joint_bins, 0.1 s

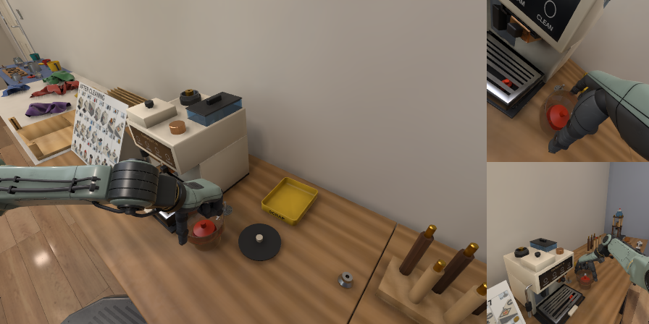R joints 62 -3 93 32 -68 -60, 375 -315 820, 2 0 -100, 99 -15 2, 81, tips 20 -13 148, 20 120 150, 8 54 76, -13 52 68. Torso joints 781. Camera 82 -630 1309, 68 42 -60, 49 -87 -6

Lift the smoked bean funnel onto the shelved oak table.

128 128 129 128 127 128 183 128 128 128 128 130 127 128 127 131 128 127 131 128
